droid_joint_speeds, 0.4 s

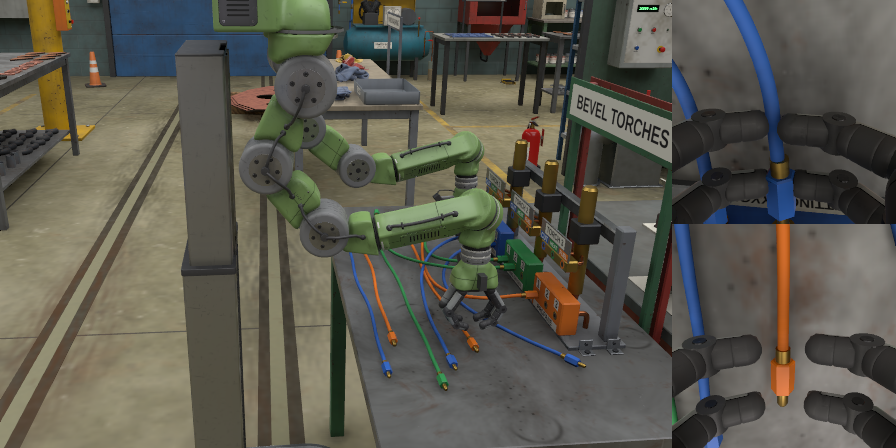R joints 5 -26 54 76 131 129 125, 422 -241 36, 0 -5 -100, 100 5 0, 22, tips 19 -19 131, 18 19 131, -18 19 130, -18 -19 130. L joints 5 8 30 64 49 -125 -51, 552 219 40, 4 -9 -100, 2 100 -9, 3, tips 19 4 127, 18 -16 131, -18 -15 128, -18 11 129. Torso joints 810. Base. Camera -17 -1445 738, 12 93 -36, 99 -12 1

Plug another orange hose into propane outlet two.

[0.00, 0.06, -0.13, -0.01, 0.08, -0.12, 0.13, 0.82, 0.000, 0.000, 0.000, 0.000, 0.000, 0.000, 0.000, 0.000, 0.000, 0.000, 0.000, 0.000, 0.09, 0.11, -0.09, -0.11, 0.12, 0.07, -0.23, 1.00, 0.000, 0.000, 0.000, 0.000, 0.000, 0.000, 0.000, 0.000, 0.000, 0.000, 0.000, 0.000, 0.000, 0.000, 0.000, 0.000]
